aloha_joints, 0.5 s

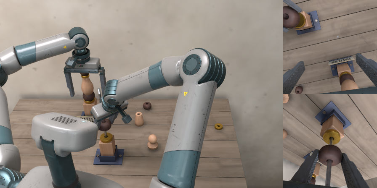R joints 139 9 -117 118 103 -35 50, 524 137 186, 29 40 -87, -81 59 0, 55. L joints 124 38 -104 92 -65 97 -118, 630 250 236, 0 0 -100, -18 98 0, 128. Torso joints 466. Base. Camera -402 -395 1075, 76 30 -58, 33 -94 -5
[2.171, 0.657, -1.818, 1.602, -1.130, 1.685, -2.053, 1.00, 2.425, 0.165, -2.046, 2.056, 1.800, -0.606, 0.875, 0.43, 0.466, 0.000, 0.000, 0.000]

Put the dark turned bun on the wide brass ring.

[2.171, 0.657, -1.819, 1.603, -1.130, 1.685, -2.052, 1.00, 2.397, 0.115, -2.131, 2.097, 1.631, -0.513, 1.028, 0.35, 0.467, 0.000, 0.000, 0.000]
